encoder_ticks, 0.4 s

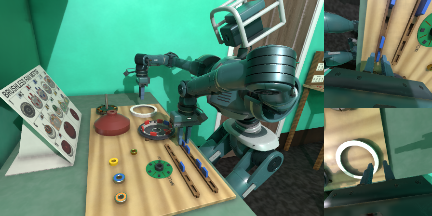R joints 98 74 -90 116 -85 95 -138, 387 -336 78, -1 1 -100, -1 -100 -1, 28. L joints 120 33 -119 130 -77 66 -2, 319 107 43, 0 0 -100, 100 0 0, 20. Torso joints 267. Base. Camera 611 671 431, -31 -87 -38, -95 31 5
3161,2893,1019,3366,1086,3134,481,28,3412,2424,698,3526,1171,2798,2023,20,267,0,0,2048

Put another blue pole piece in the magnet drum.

3161,2893,1019,3366,1086,3134,481,28,3412,2424,698,3526,1172,2799,2022,0,267,0,0,2048
